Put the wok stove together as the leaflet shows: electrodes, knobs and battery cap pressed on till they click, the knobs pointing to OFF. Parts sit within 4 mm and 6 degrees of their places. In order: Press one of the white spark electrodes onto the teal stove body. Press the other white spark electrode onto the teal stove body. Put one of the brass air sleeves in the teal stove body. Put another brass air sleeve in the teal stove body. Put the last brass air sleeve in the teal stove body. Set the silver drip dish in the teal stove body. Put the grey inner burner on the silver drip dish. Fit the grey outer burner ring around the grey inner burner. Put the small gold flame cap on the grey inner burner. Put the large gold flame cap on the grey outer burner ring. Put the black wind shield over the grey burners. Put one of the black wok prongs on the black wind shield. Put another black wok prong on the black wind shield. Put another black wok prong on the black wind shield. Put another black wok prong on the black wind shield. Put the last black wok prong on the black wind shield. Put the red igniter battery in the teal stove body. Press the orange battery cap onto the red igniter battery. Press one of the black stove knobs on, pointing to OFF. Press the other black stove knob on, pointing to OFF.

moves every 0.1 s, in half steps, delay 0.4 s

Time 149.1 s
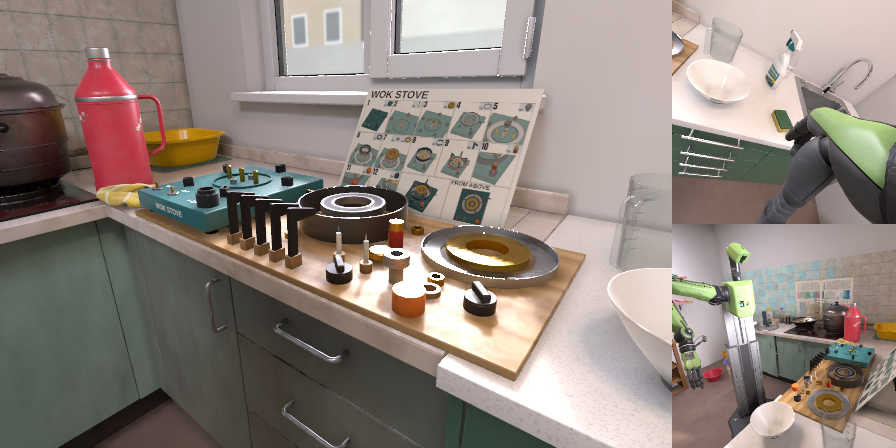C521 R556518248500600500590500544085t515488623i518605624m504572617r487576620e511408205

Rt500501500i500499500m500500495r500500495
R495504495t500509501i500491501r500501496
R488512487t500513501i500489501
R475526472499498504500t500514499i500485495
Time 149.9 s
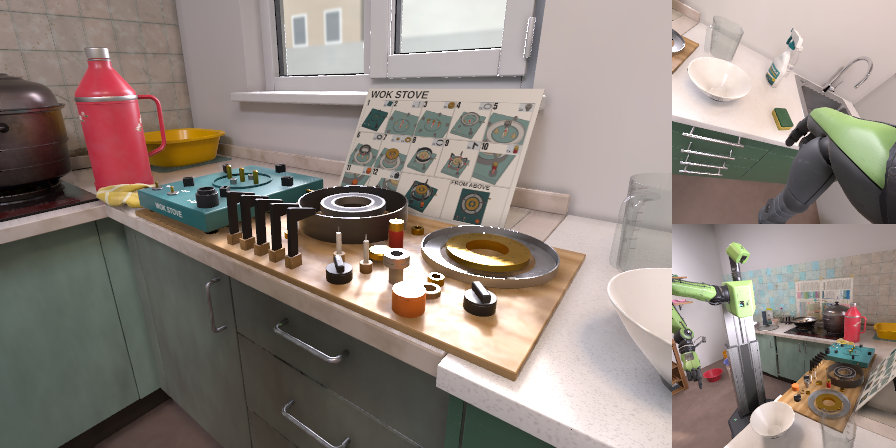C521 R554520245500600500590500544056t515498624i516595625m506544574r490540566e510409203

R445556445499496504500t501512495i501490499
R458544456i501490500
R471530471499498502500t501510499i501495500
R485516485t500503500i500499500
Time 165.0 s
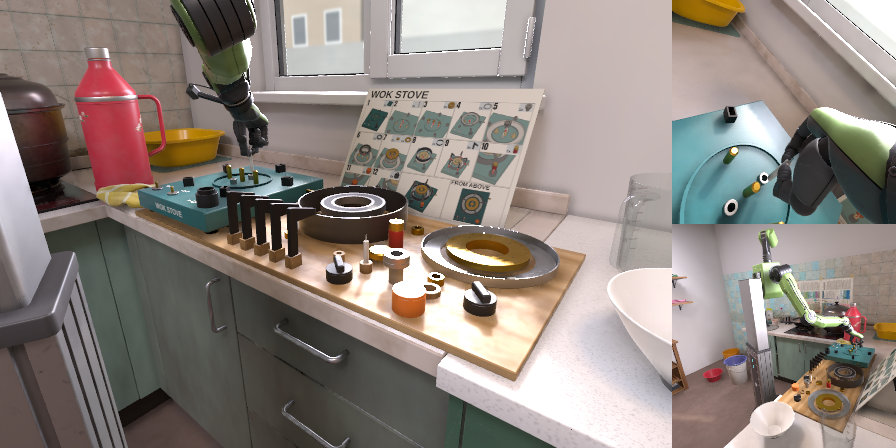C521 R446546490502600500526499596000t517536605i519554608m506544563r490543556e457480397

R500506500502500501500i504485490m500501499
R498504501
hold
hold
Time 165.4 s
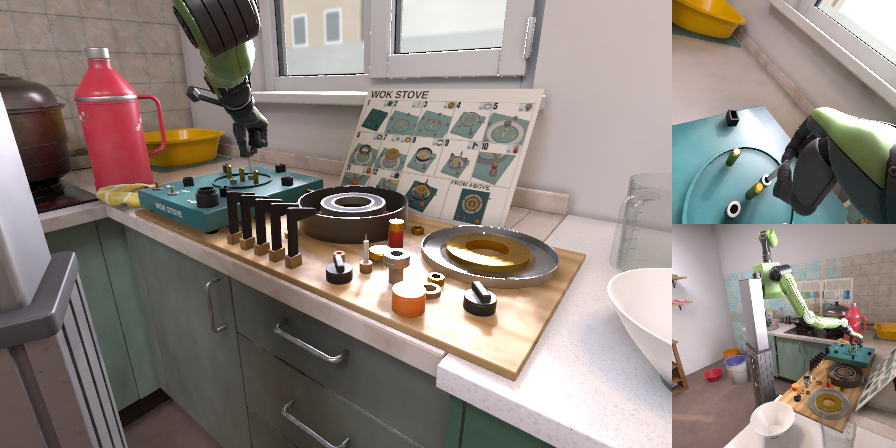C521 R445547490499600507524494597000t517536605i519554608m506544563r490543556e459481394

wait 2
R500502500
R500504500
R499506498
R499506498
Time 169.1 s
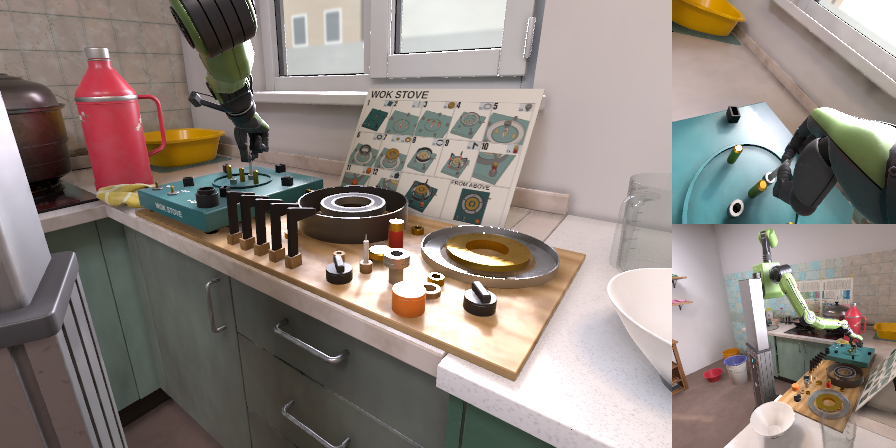C521 R445550490498600506525495597000t517536606i519554608m506545562r490543556e458481395

R501508498500498500500t502516491i504482486
R501510498t502517491
R501510498
R501514496i504482485
R503518495498498499500
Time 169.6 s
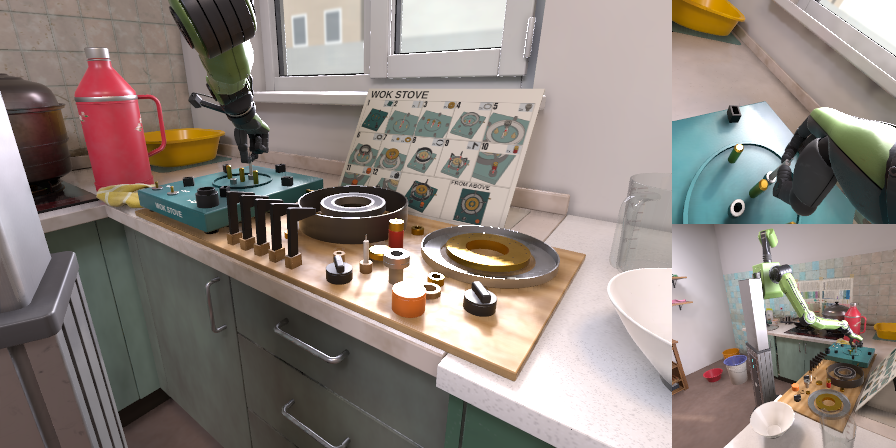C521 R445551490497600506525495597000t517536606i519554608m506545562r490543556e458481395

R503522495498498499500
R505524495
Rt503517490i504482488
R505522495
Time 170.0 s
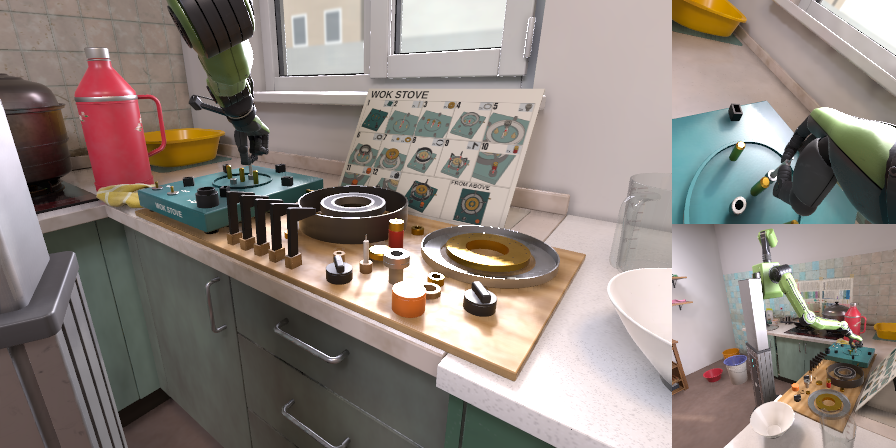C521 R445551490497600507524494597000t517536605i519554608m506545562r490543556e457481395

hold
hold
R503510497498500501500t501509496i502490495
R500502500500500500500t500500501i500499500
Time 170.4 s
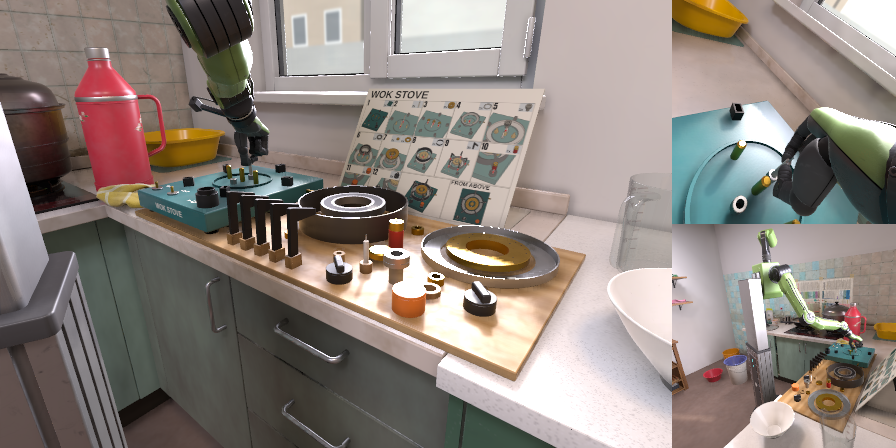C521 R445552490497600508523493597000t517536605i519555607m506545562r490543556e457481395

R500500500t500498500i500501500
Rt500497501i500503500
Rt500496501i499504500
R500498500t500496500
R501490502500502500500t500500499i499503500m500500501
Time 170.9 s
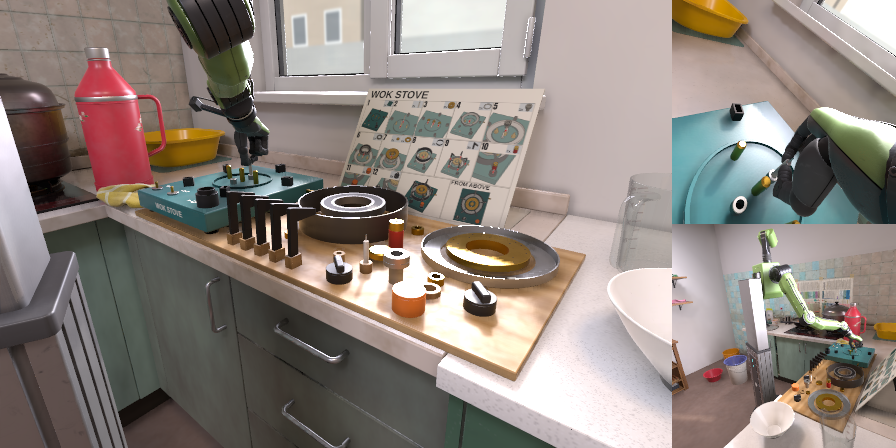C521 R445552490497600508523493597000t517536605i519554607m506545562r490543556e457481395

R501482502t500501500i499504500m500499505r500498505
R500470500500504500500t501500501i500503500m500499506r500497506
R503460495500508500500t501498501i500503500m500500506r500497507
R520466476500512500500i500502500m500500506r500499505
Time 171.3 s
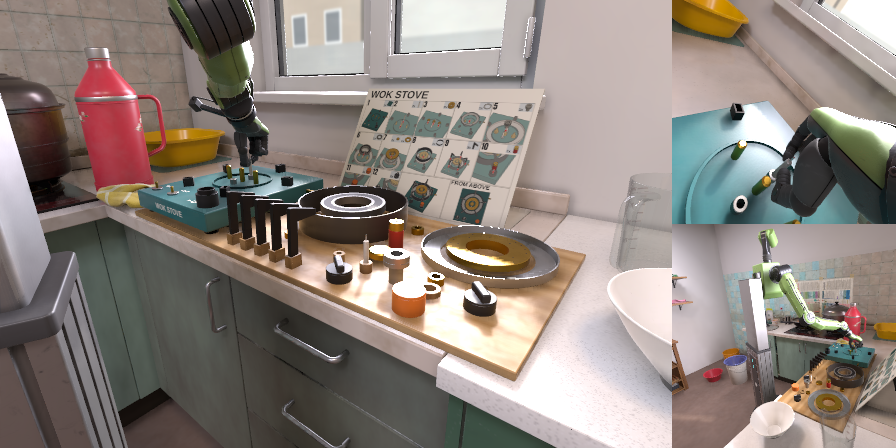C521 R445552490497600507523493597005t517532606i518559608m506545562r490543556e458481395

R541478455498516501500m500499505r500500504
R557492436497522503500m500499504
R564504426495528504500
R563510420495528504500
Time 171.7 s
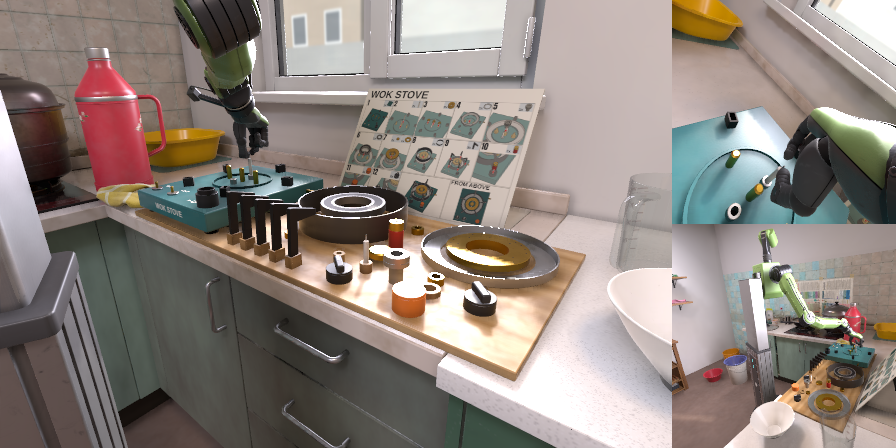C521 R445545490497600508526493596007t518531606i518562608m506544568r490540562e460481393

R560510419495528504500
R558510417494530502500
R557512415494530502500
R557514415494530502500
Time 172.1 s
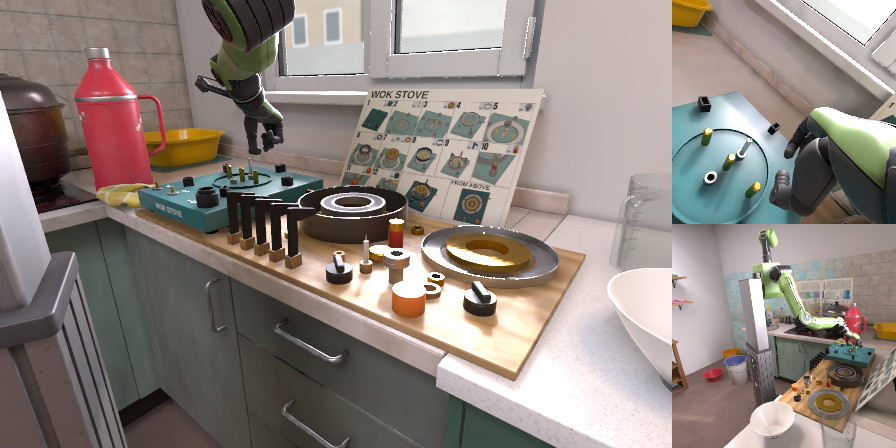C521 R457543477497600506542496591008t518530606i518564608m506543574r490540566e473479383

R555516414494530500500
R553516414494530500500
R553516414496532499500
R550518413496532499500
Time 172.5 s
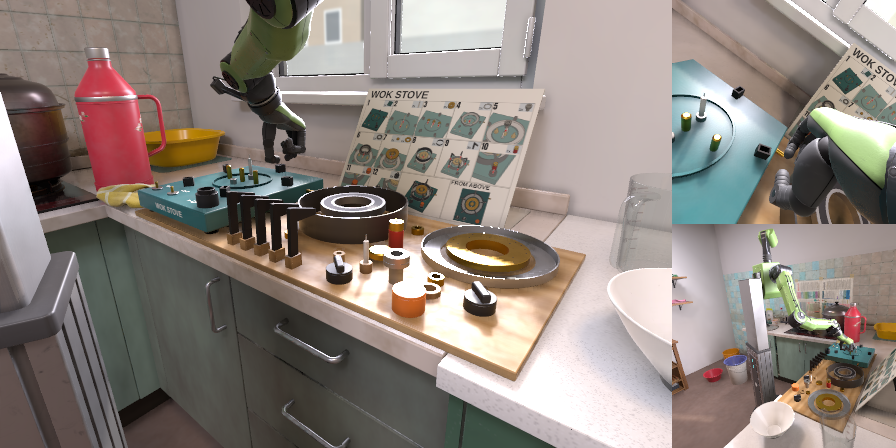C521 R470545459495600503561501579008t518530606i518564608m506543574r490540566e486473372

R550518413495530497500
R550516411495530497500
R549514409497530497500
R547512408497530497500
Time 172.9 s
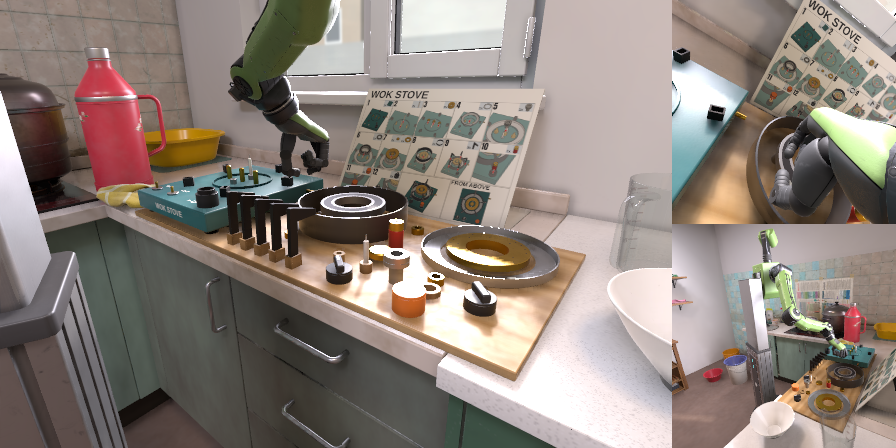C521 R482549440495600500578503563008t518530606i518564608m506543574r490540566e494467363

R542512407499530496500
R540512406499530496500
R538510406499530496500
R531510410499528496500
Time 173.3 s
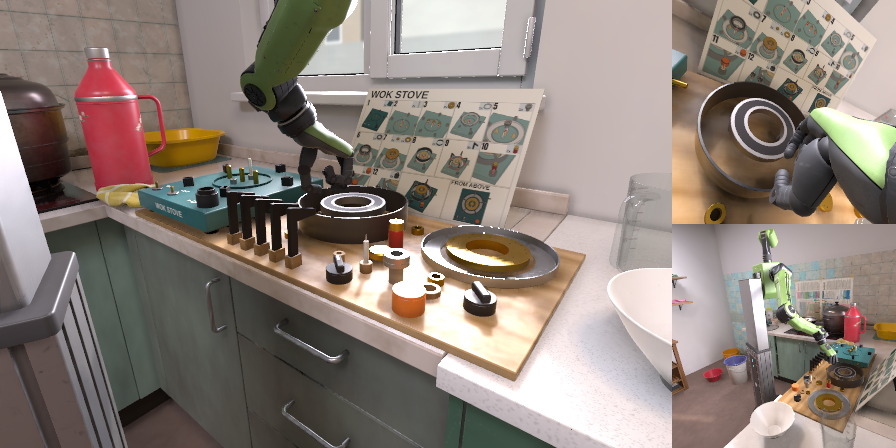C521 R494552420497600498590504543008t518530606i518564608m506543574r490540566e500460355

R523508421499524498500
R517506441499516498500
R509504464499510498500
R501502483
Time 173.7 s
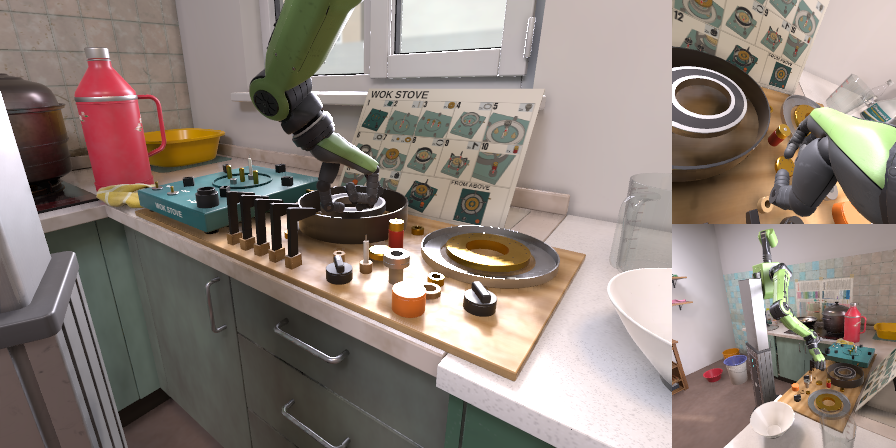C521 R503554400499600498598502521008t518530606i518564608m506543574r490540566e503455347

hold
hold
hold
hold
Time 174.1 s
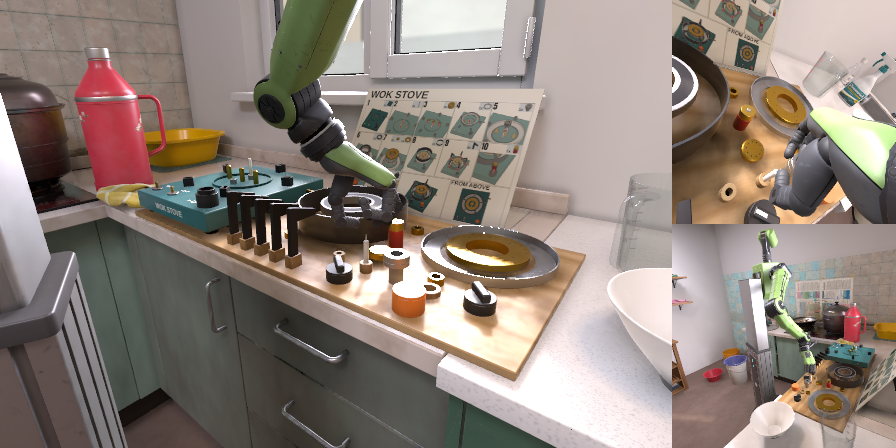C521 R507555386499600498600501507008t518530606i518564608m506543574r490540566e503452341

R501506502499504498500
R502512501499510496500
R502524501498514494500
R501532504499516496500t499504500i500496500
R501532502499514498500t499505500i500495500
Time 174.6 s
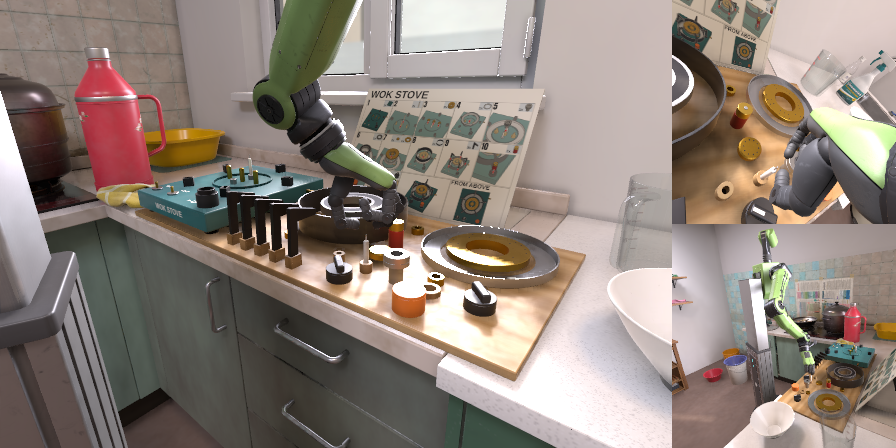C521 R507556386499600498600501507008t518530606i518564608m506543574r490540566e503452341

R498526501499510498500t500504500
R498514501500506500500i500495500
Rt500501500i500495500
Rt500501500i501495500
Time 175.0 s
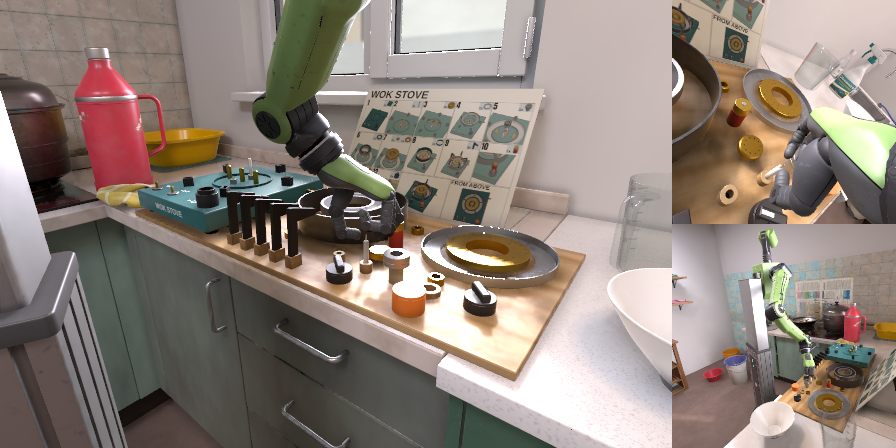C521 R507560386502600497600498499008t518530606i518564608m506543574r490540566e498459342

Rt500502500i501495500
Rt500501499i500498498
Rt501506496i501494495m500500498r500500498
R502498499t502512493i502490492m500500497r500500497
